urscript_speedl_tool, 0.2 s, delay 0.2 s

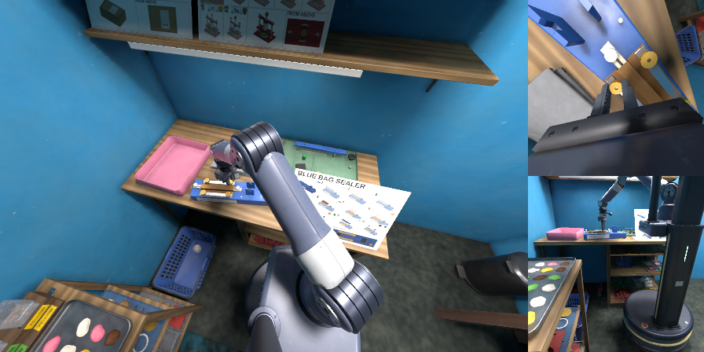R -166 737 466, 0 100 0, -54 0 -84, 22. Base. Head 14 56. Camera 1605, 0 83 56, 100 0 0

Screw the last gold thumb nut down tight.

speedl(in_tool([-0.001, -0.002, 0.000, -0.01, 0.01, 2.21]), a=5)
rq_move(255)
set_base([0.000, 0.000, 0.00])
set_head([0.00, 0.00])
